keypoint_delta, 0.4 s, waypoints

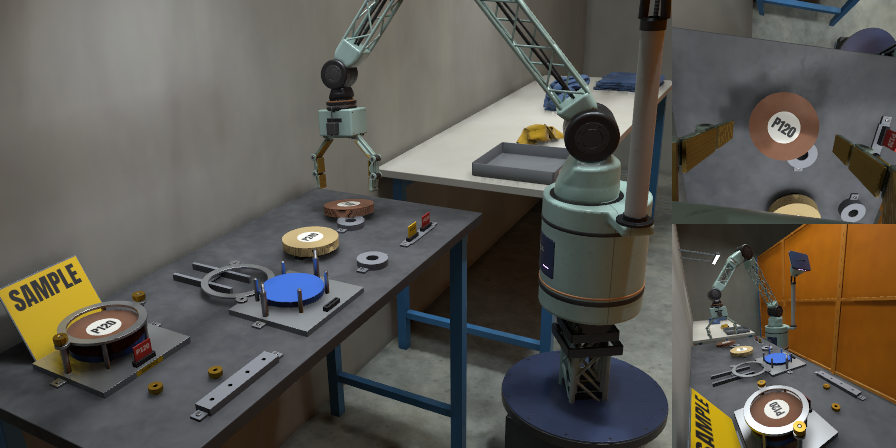R -10 690 2042, 1 99 -15, 81 -9 -58, 176. Base. Camera 1619, -2 36 93, 100 6 0

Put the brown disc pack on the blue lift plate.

R500548494499500506506500500 B500500500
